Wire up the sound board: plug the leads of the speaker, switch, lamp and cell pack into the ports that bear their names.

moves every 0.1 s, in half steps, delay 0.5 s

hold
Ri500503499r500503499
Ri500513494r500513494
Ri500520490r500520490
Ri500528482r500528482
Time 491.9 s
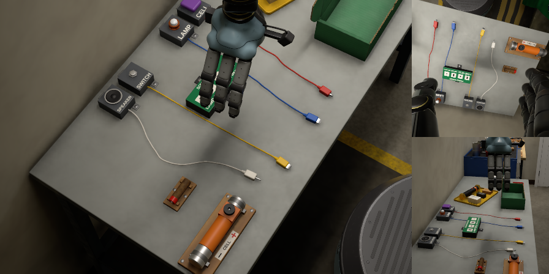C561 R505782443500600500458499409152t500408676i530590678m500590678r470590678e607658437

Ri500522485r500522485
Ri500515489r500515489
Ri500508494r500508494
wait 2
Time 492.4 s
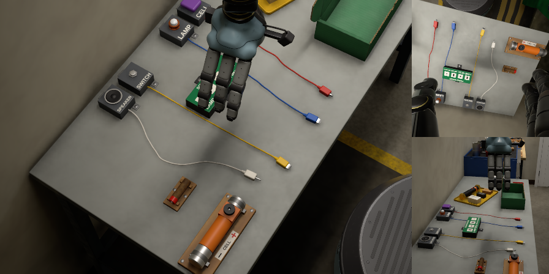C561 R505782443500600500458499409152t500408676i530609669m500590678r470609669e607658437

R503502501t500504500m500497500
R506508504t500507500m500493500
R510512506t500510500m500490500
R512514507t500511500m500489500
R513516509t500510499m500489499
R514518511t500508499m500489499
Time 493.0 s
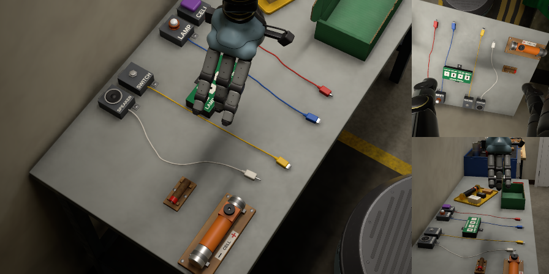C561 R505782443500600500458499409152t500407676i530624658m500590678r470624658e607658437

R517522512t500507499m500490499
R521526512t500506500m500490500
R525528515t500507500m500489500
R527532516499500498500t500507500m500488500
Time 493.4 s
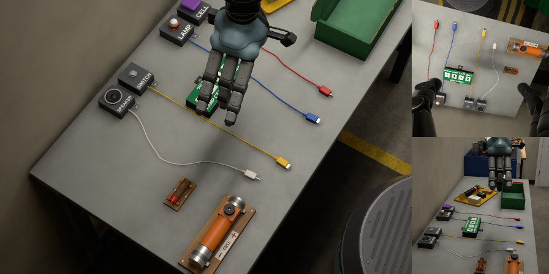C561 R507785445500600500458500409136t500419676i530624658m500578679r470624658e607658437

R528534518498500496500t500508500m500488500
R528536518495500494500t500509500m500488500
R528536518494500492500t500509500m500488498
R528538518494500492500t500509500m500488492
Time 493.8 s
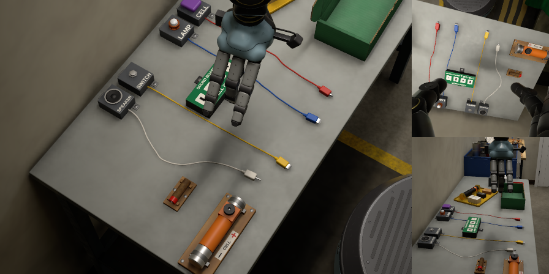C561 R510790447500600500458500409115t500427676i530624658m500565678r470624658e608658438

R528536518496500491500t500509500m500488488
R529536519496500491500t500509500m500489485
R526536519494500492500t500510500m500490489
R526536519494500492500t500510497m500490494
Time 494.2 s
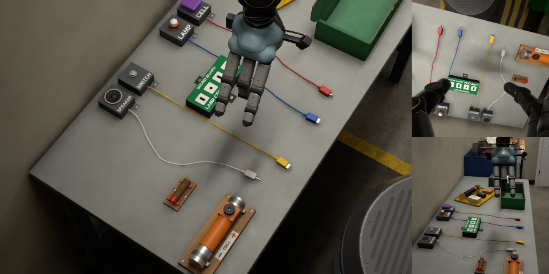C561 R516798451503600497458499409093t500435676i530624658m500551678r470624658e606659441

R529536519496502491500t500511492m500492498
R529536519496500491500t500511487
R528534518494500492500t500511484
R529536519494500492500t500510488
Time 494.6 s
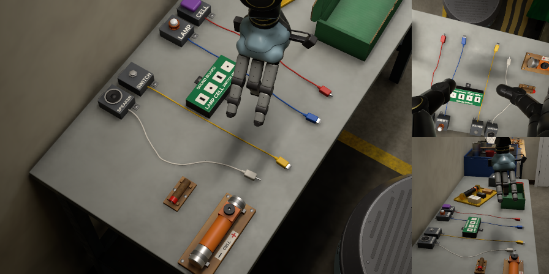C561 R523806455509599494458498409067t500445676i530624658m500535664r470624658e602661445

R528536518496500491500t500509493m500499500
R528536518496500491500t500507498
R528536518496500491500t500506500
R529536519494500492500t500498503i500499500m500492497r500499500
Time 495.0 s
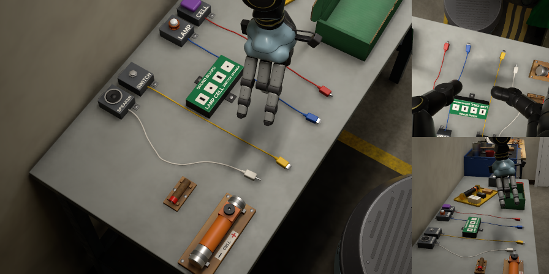C561 R529813459516598490458497409044t500459667i530624658m500526660r470624658e598664450

R528536518494502492500t500503501i500501499m500499500r500501499
R528536518496502491500i500502498m500501500r500502498
R528536518496500491500r500505496
R526536519494500492500i500504496
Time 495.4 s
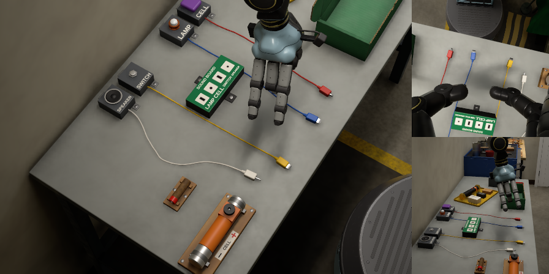C561 R535821463522597486457497410033t500469657i530624658m500525660r470624658e594668456

R527536520494500492500r500502498
R529536519496500491500
R528536518497500493500i500504496
R528536518495500494500i500503497
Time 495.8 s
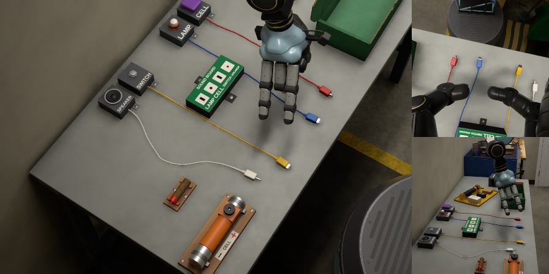C561 R541829467528594482456496410029t500471658i530622660m500524659r470622660e590673462

R528536518494500492500
R526534519496500491500
R524532518497500493500
R522528514497500493500i500503497
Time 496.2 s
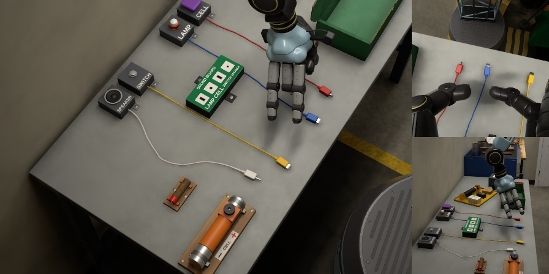C561 R547837471534592478456495410029t500472658i530622660m500525660r470624657e586678468

R519526511497500495500
R515522508498500496500
R514518507i500503497
R511516508
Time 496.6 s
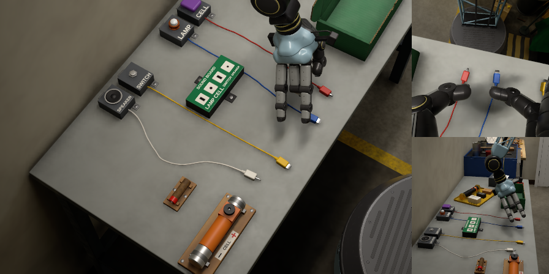C561 R553844475539589475456494410029t500473658i530621660m500525660r470624657e582684474

R508514507500500500500i500503497
R509512505i500503497
R506508504i500503497
Ri500507494
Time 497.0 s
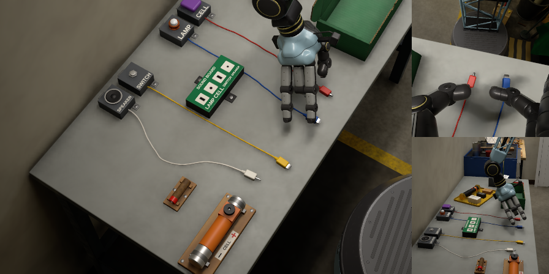C561 R557850477542587473455494411029t500473658i530620661m500525660r470624657e580688478

hold
R502500499i500507494
hold
R500504500
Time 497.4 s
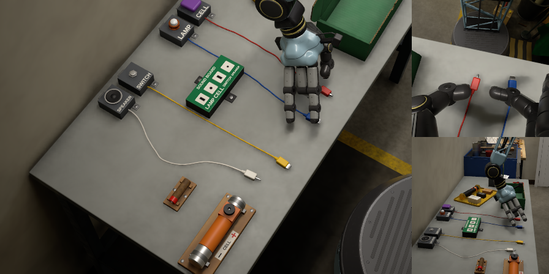C561 R559853478542586473455494411029t500473658i530618663m500525660r470624657e579690480

R501508502
R503510501
R504510500
R504510498
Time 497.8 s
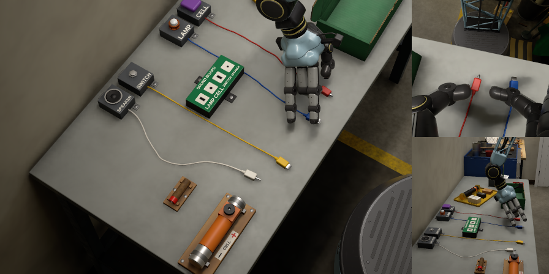C561 R559853478542586473455494411029t500473658i530624658m500525660r470624657e579689480

R504510500
R503510501
R503512501
R504512498
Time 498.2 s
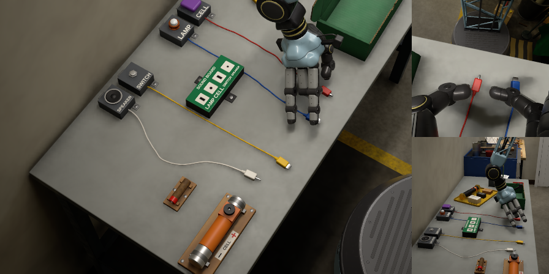C561 R559854479542586473455494411029t500473658i530625657m500525660r470624657e578691480

R504512498
R504510500
R503510501500502500500
R500510500
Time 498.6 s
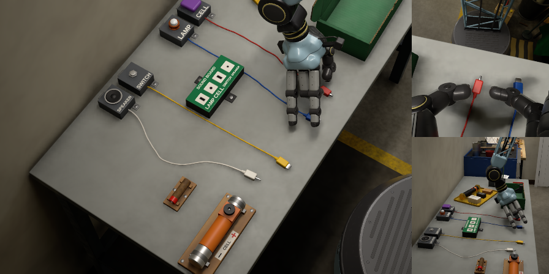C561 R560857479542586473455494411029t500473658i530625657m500525660r470624657e577692481

R500510500
R500510500
R500510500
R500508500
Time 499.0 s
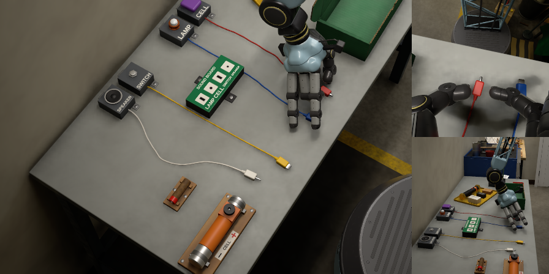C561 R561859479542586473455494411029t500473658i530625657m500525660r470624657e576694482

R500506500
R500500500
hold
hold
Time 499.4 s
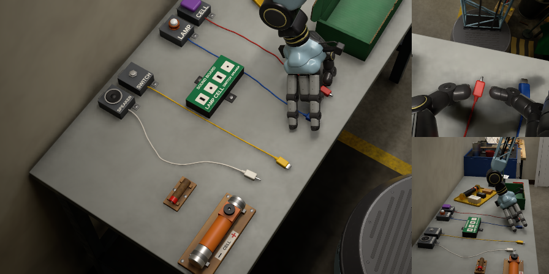C561 R561861479542586473455494411029t500473658i530625657m500525660r470624657e575696483

hold
hold
Rr500499501
Rt500501500m500499501
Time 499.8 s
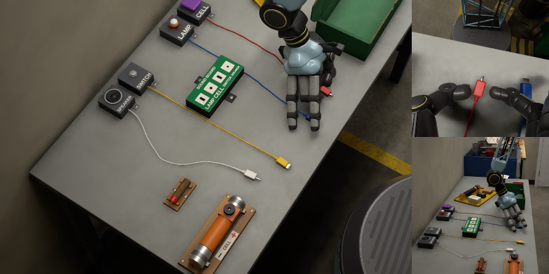C561 R561862479542586472455494411029t500473658i530625657m500525660r470625657e575696483

R499502498t500505500m500496501
R499504498m500495500
R500506500m500495500
Rt500503500m500495500
Rm500495500
R499504498t500502501m500495500r500499501
Rt500503501m500495500
Rt500499500m500498499
Rt500501499i500498502m500496497r500497503
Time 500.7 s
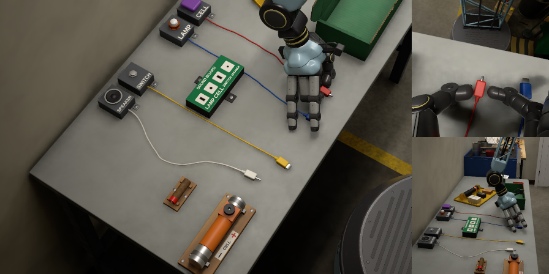C561 R561862479542586472455493411020t500477657i530625657m500520660r470625656e575696484

Rt500502498i500494505m500493495r500493506
Rt500503498i500490508r500492507
Rt500505499i500491507m500493497r500491507
Rt500504499i500492506
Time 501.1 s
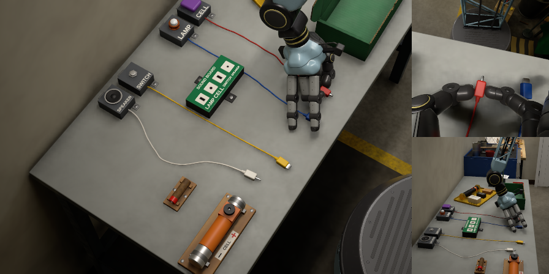C561 R561862479542587472455494411015t500479658i530625657m500517661r470625656e575696484

Ri500492505
Rt500504499i500492505m500492497
R503496501t500507497i500492505m500488494
R503480501502500499500t500512494i500492504m500480488
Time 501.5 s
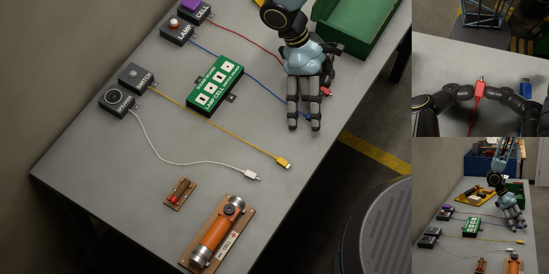C561 R561862479541587472455493411014t500479657i530618663m500515659r470624658e576696484

R500460500503502501500t500515492i500492504m500475484r500492506
R494444501509506500500t500514493i500493504m500476485r500492506
R487438501517512503500t500511495i500492504m500482490r500492505
R480444500524518504500t500508496i500491504m500488494r500492505
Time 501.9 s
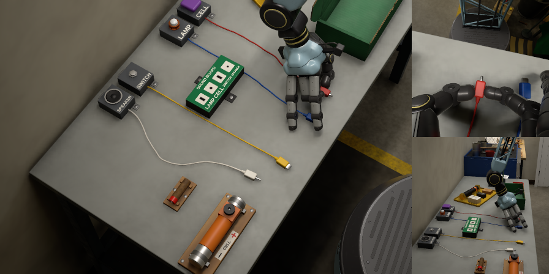C561 R560862478541587472455492411013t500479657i530608669m500515660r470623658e576696484

R477452502529522504500t500509495i500495502m500486493r500492505
R470458503529522504500t500511494m500484490r500492505
R468462502529522506500t500513493m500481488r500492505
R462468504529522506500t500514492i500501500m500479486r500492504
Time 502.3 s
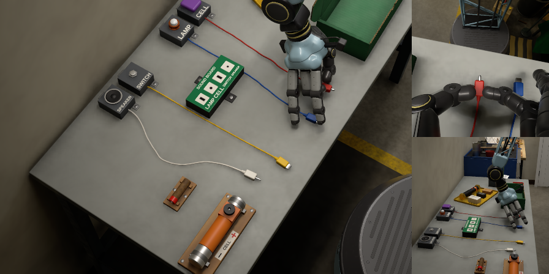C561 R560853479539588474452496412009t500480657i530600674m500513659r470613666e581686477

R457472503529522506500t500516490m500476484r500491504
R453478504531522505500r500494503
R453482504531522505500
R451486503529520506500
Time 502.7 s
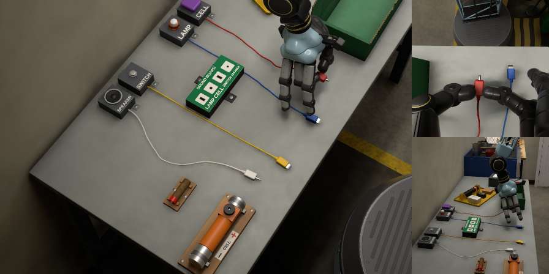C561 R554843479533594487438510422009t500480657i530593677m500513660r470604671e584677463

R451490503529520506500
R452492505531522505500
R449494504532522507500
R449496504532522507500
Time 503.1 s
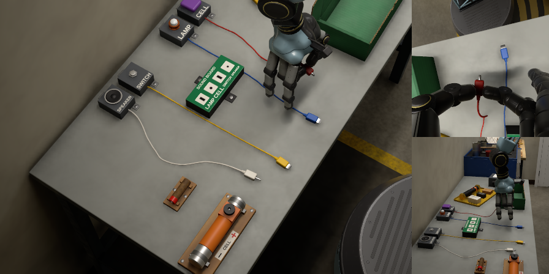C561 R545838480527596503425523437009t500481658i530594677m500513660r470595676e582673450

R451496503531520505500
R449498504531520505500
R448498502531522505500
R449498500531522505500
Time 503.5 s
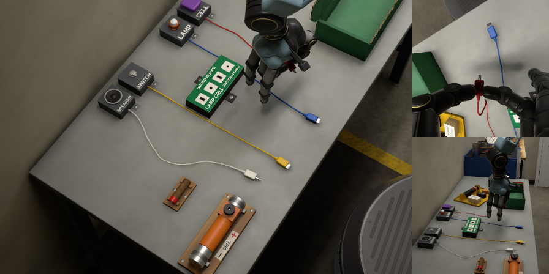C561 R534835482525595519415531457009t500481658i530594677m500513660r470595676e576675437

R449498500532520507500e454544422
R449500500532520507500
R450500497531522505500
R449500495531522505500
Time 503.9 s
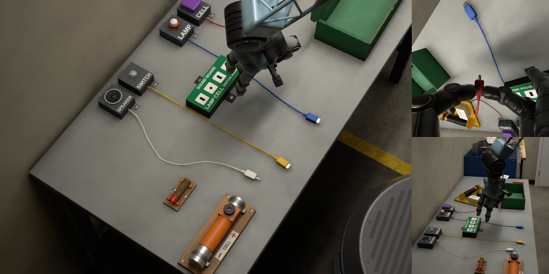C561 R523834483525590535408534479009t500481658i530594677m500513660r470595676e567681424

R450500493531522505500m500477485
R449500491531520505500
R449502491531520505500
R451504490531522505500
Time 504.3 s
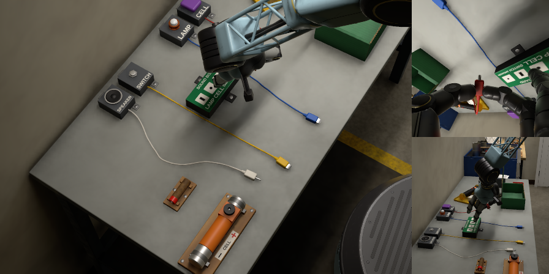C561 R512834483528582550405531501009t500481658i530594677m500513660r470595676e558691409

R453506489531522505500
R454512491531522505500
R461524492529520506500
R477540498527518505500
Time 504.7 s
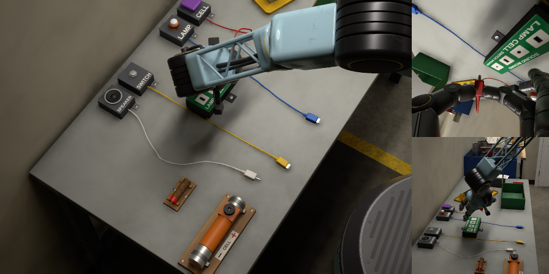C561 R502833481534571562406524524009t500481658i530594677m500513660r470595676e549704397

R494548501521514503500
R501546502
R500534500
R500516500t500515490m500478486
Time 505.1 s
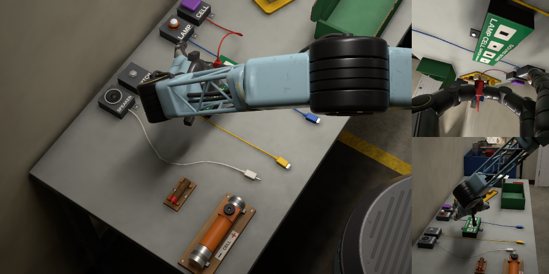C561 R492835479542558570411512544009t500481658i530594677m500513660r470595676e541723389

Rt500512492i500498501m500483490r500497501
Rt500509495i500496501m500488494r500495502
Rt500507495i500498501m500490495r500497501
R500506500501500502500r500501500
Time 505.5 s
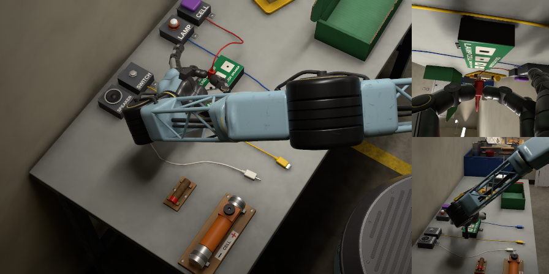C561 R490844479547550573415505552009t500481658i530594677m500513660r470595676e536735387

R499518498503500507500i500502499
R499524498502500510500
R499518498t500508496i500502499m500489494r500501499
R500510500501500502500t500507496
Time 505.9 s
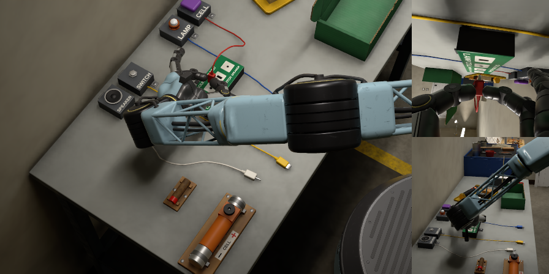C561 R490845479547550573415505552009t500481658i530591678m500513660r470592677e536736387

R500508500
R500508500
Rt500508495m500487493r500501500
Rt500510494m500485491
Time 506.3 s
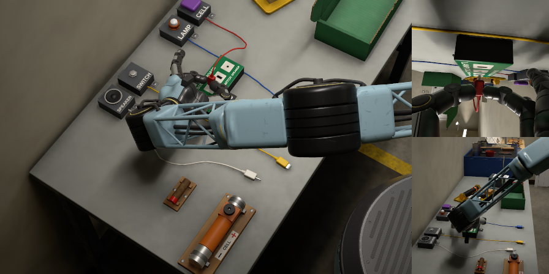C561 R490849478545551573415500552009t500481657i530593677m500514661r470594677e536737386

Rt500512493m500482489
Rt500513492m500480487
R501504502t500515490m500476484
R501506502
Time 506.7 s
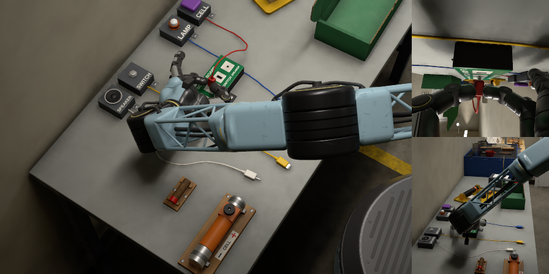C561 R490850478545551573415500552009t500481657i530594677m500514661r470594676e536739386

R504510503t500517490m500475484
R504512503
R504514503
R504518503
R504518503
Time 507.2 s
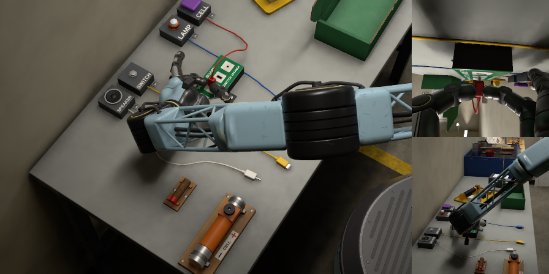C561 R490851478545551573415500552009t500481657i530594677m500514660r470595676e536739386

R502518504
R502518504
R504516503t500516491m500473482
hold
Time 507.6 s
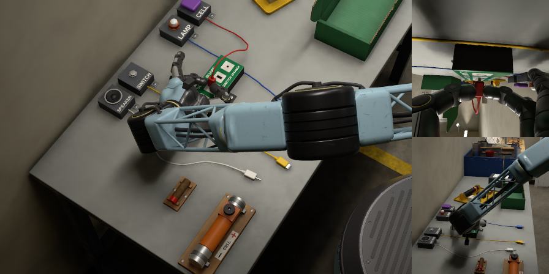C561 R490851479544551574415499552009t500481657i530594677m500514660r470595676e536739386

hold
hold
hold
R504512503
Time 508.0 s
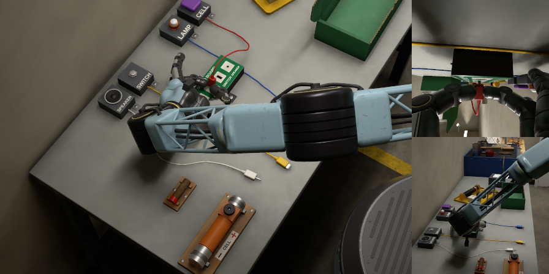C561 R490853479544551574415500552010t500481657i530594677m500514660r470595676e535740386

R504514503
hold
hold
hold
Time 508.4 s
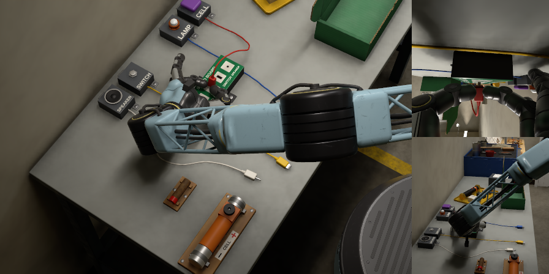C561 R490853479544551574415500552009t500481657i530594677m500514660r470595676e535740386

R504512505
hold
hold
hold
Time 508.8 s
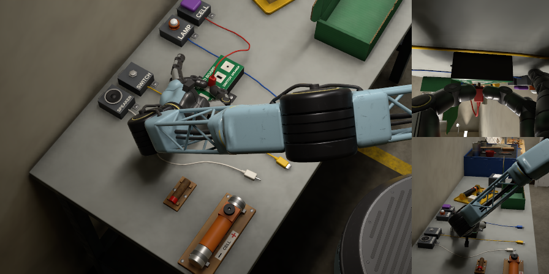C561 R490853479544551574415500552009t500481657i530594677m500514660r470595676e535741386

R504504503
R503496501
R504482503
R507466501
R521456501493494499500t500516491m500476485r500499500
R533454500485488496500t500513493i500497501m500481489r500497501
R538458502478484495500t500509494m500486492r500496502
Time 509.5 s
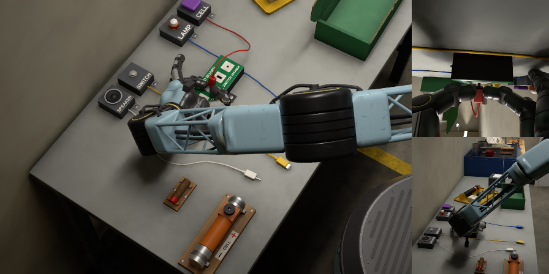C561 R490853478544551573415500552009t500481658i530594677m500513660r470595676e535740386

R537466503472480493500t500511493i500498500m500483490r500499501
R535472504471478494500t500512492i500501500m500481488r500501500
R537476503471478494500t500514491i500502499m500479486r500502499
R538480502471478494500t500516490i500502499m500476484
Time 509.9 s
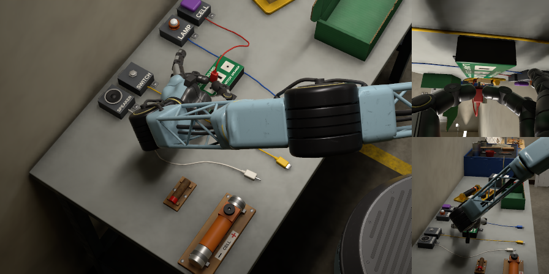C561 R493846479543553573413502549009t500481658i530594677m500513661r470594676e539729385

R540484501470480492500t500517489m500474482
R543488502470480492500i500501500
R543492502469478495500
R543494502469478495500
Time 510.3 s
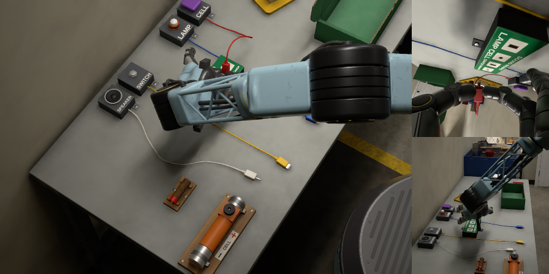C561 R500840479534565567407515533009t500481658i530593677m500513661r470593677e548709392

R545494501471480494500
R545498501470480492500
R545502501468478493500
R544504504468478493500
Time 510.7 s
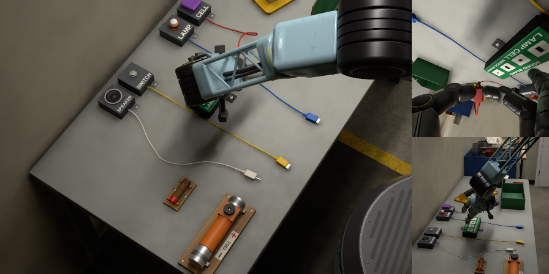C561 R509837479528577557404525513009t500481658i530594676m500513661r470594677e556694403

R544504504471480494500
R543504502471480494500
R545504501468478493500
R544506504468478493500
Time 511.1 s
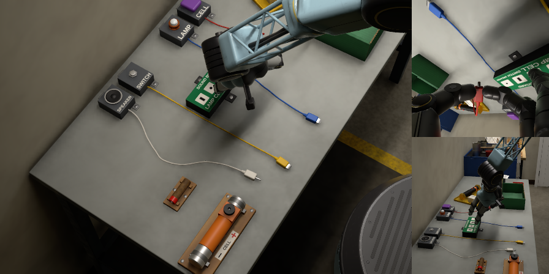C561 R518836479524587544405531491009t500481658i530594677m500513661r470594677e565683417

R544508504468480493500
R543508502471480494500
R544510504471478494500
R544510504468478493500
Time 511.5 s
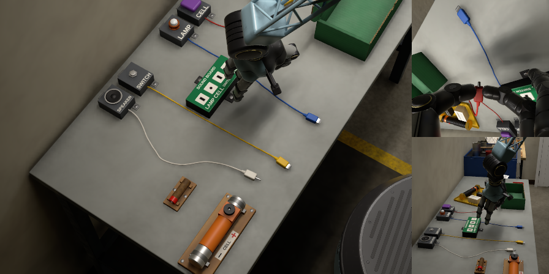C561 R527837479522593528410531469009t500481659i530594677m500513661r470594677e572677432

R541512503468480493500
R541514503470480492500
R543514502470478492500
R541516503468478493500
